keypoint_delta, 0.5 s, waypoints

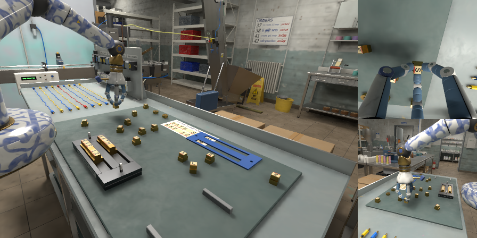R -299 271 914, -6 100 -7, -34 5 94, 16, tips 0 -17 146, 14 9 146, -12 7 145. Base. Camera 346, 2 35 94, 100 -4 0

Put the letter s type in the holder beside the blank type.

R535491377485501523514499496t500508496i491492495m508496497 B500500500
